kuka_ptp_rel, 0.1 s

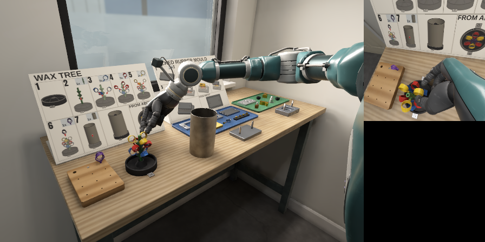R joints 75 55 -83 97 83 -49 76, 592 -106 115, -13 71 -70, 90 -21 -39, 12, tips 15 28 124, 15 65 125, 7 44 69, -10 41 61, -21 40 55. Torso joints 679. Camera 142 304 414, 55 -73 -41, -79 -61 2

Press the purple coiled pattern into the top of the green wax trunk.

PTP_REL {A1 1.26, A2 -2.15, A3 -0.93, A4 -0.13, A5 -4.33, A6 -0.63, A7 3.39}
GRIP(12.2)
SET_middle({middle_x -1.0, middle_y -0.2, middle_z 1.0})
SET_ring({ring_x 0.0, ring_y -2.1, ring_z 2.9})
SET_little({little_x -0.5, little_y 0.3, little_z 2.2})
SET_torso({t1 2.8})
